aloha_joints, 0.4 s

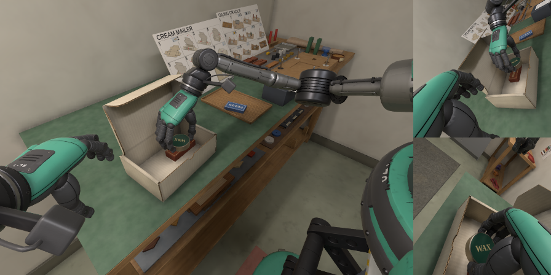R joints 66 24 -52 87 77 -78 -30, 523 7 106, 0 0 -100, 18 98 0, 49, tips 15 15 124, 21 78 125, 4 79 125, -13 73 122, -28 74 109. L joints 30 43 6 112 85 -84 -30, 489 237 201, 19 -28 -94, -53 78 -33, 80, tips 15 1 124, 21 -94 125, 4 -94 125, -12 -95 122, -27 -95 107. Torso joints 249. Base. Camera 213 290 477, 47 -60 -65, -79 -61 -1
[0.518, 0.745, 0.097, 1.947, 1.489, -1.471, -0.525, 0.84, 0.015, 0.001, 0.124, 0.021, -0.094, 0.125, 0.004, -0.094, 0.125, -0.012, -0.095, 0.122, -0.027, -0.095, 0.107, 1.148, 0.412, -0.907, 1.522, 1.350, -1.355, -0.521, 0.51, 0.015, 0.015, 0.124, 0.021, 0.078, 0.125, 0.004, 0.079, 0.125, -0.013, 0.073, 0.122, -0.028, 0.074, 0.109, 0.249, 0.000, 0.000, 0.000]

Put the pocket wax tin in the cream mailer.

[0.518, 0.745, 0.099, 1.947, 1.489, -1.472, -0.525, 0.84, 0.015, 0.001, 0.124, 0.021, -0.094, 0.125, 0.004, -0.094, 0.125, -0.012, -0.095, 0.121, -0.027, -0.096, 0.107, 1.065, 0.416, -0.966, 1.480, 1.315, -1.241, -0.588, 0.35, 0.016, 0.026, 0.123, 0.021, 0.071, 0.125, 0.004, 0.074, 0.124, -0.012, 0.073, 0.122, -0.028, 0.074, 0.109, 0.249, 0.000, 0.000, 0.000]
